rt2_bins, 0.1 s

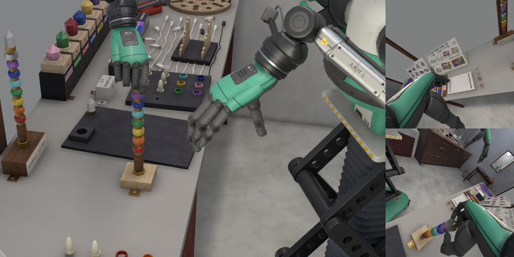R 525 -127 1058, 1 0 -100, -10 100 0, 22, tips 16 21 107, 17 73 107, 6 44 74, -10 40 66, -21 39 60. L 432 249 1174, 0 0 -100, -100 0 0, 96, tips 15 12 123, 21 -106 124, 4 -106 125, -13 -107 122, -28 -104 102. Base. Camera 712 1075 1751, -21 -81 -55, -97 23 4

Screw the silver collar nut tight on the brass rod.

0 128 129 128 128 128 171 196 128 128 128 128 128 128 128 128 128 128 128 128 128 128 128 128 128 128 128 128 128 0 128 128 128 128 128 128 128 128 128 128 128 128 128 128 128 128 128 128
